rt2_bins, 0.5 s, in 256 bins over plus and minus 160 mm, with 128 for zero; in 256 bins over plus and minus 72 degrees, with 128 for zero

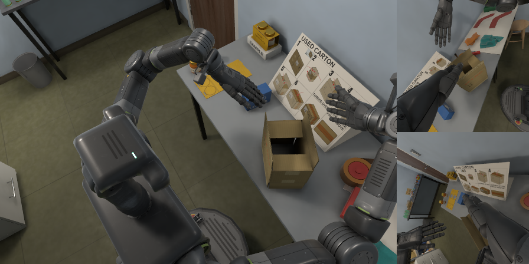R 525 -54 455, -55 79 -26, 72 30 -62, 30, tips 55 104 75, 27 143 96, 4 154 102, -18 145 97, -40 121 88. L 376 153 390, -21 -1 -98, -69 71 14, 30, tips 55 -104 74, 27 -144 97, 4 -154 102, -18 -145 98, -40 -123 85. Base. Camera 72 -266 1123, 20 47 -86, 80 -59 -14

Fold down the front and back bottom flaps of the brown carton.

0 128 128 128 128 128 128 176 128 128 128 128 128 128 128 128 128 128 128 128 128 128 128 128 128 128 128 128 128 174 128 128 128 128 128 128 128 128 128 128 128 128 128 128 128 139 88 139
